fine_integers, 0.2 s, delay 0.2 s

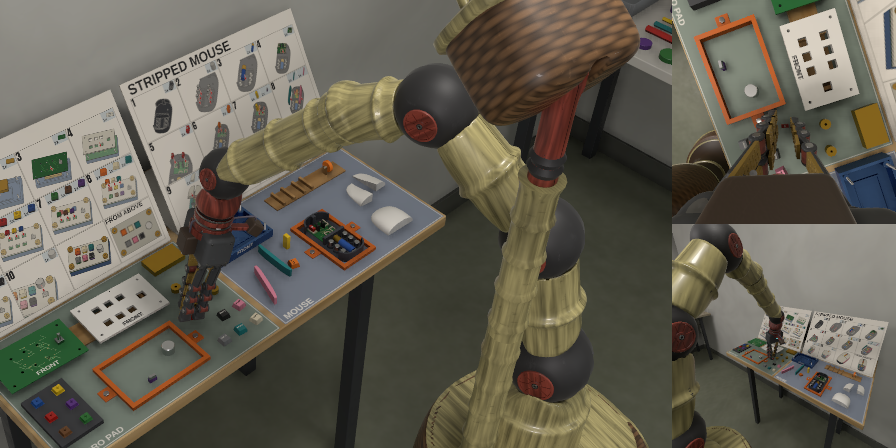R 539 328 36, 3 25 -97, 99 -12 0, 20. Base. Camera -556 874 1327, 59 -46 -67, -57 -82 6
53883,32847,3622,-22126,-19652,-2923,2043,0,0,0

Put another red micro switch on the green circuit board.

53920,32958,2609,-21931,-19852,-2875,2040,5,-2,-1
